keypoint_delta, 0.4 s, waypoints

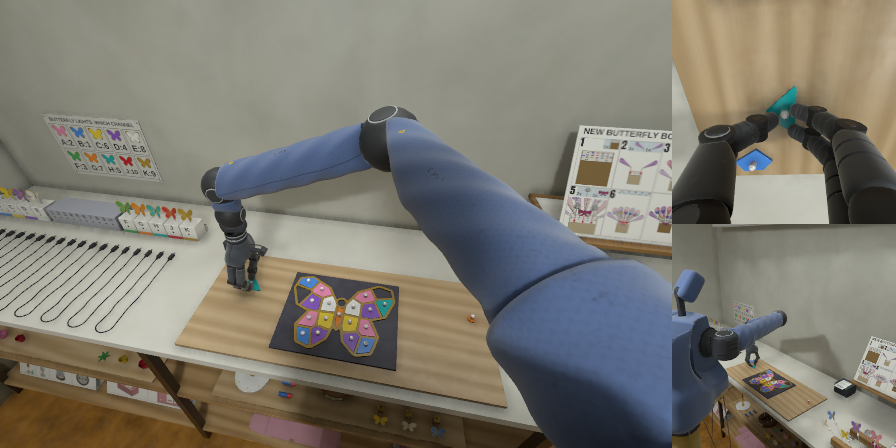R -281 749 653, 0 100 1, -28 1 -96, 12, tips 0 -18 176, 15 17 178, -15 16 178. Head -17 38. Camera 789, 0 62 78, 100 0 0

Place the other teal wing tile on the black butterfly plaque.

R500501500497501488503500509t500507500i500495500m500494500
